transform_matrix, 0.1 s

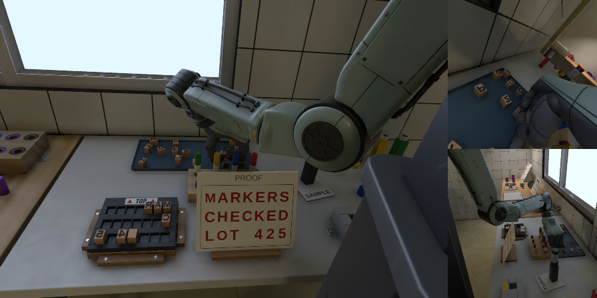R 389 297 23, 0 0 -100, 51 -86 0, 5, tips 22 39 129, 24 75 131, 8 52 90, -13 48 79. Base. Camera -239 199 470, 83 14 -54, 22 -97 8
matrix: 0.863 0.505 0.002 0.389 0.505 -0.863 -0.002 0.297 0.001 0.003 -1.000 0.023; gripper: 0.005; thumb: 0.022 0.039 0.129; index: 0.024 0.075 0.131; middle: 0.008 0.052 0.090; ring: -0.013 0.048 0.079
base: 0.000 0.000 0.000

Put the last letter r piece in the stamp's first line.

matrix: 0.863 0.506 0.003 0.389 0.506 -0.863 -0.001 0.297 0.002 0.002 -1.000 0.020; gripper: 0.006; middle: 0.007 0.052 0.090; ring: -0.013 0.048 0.080
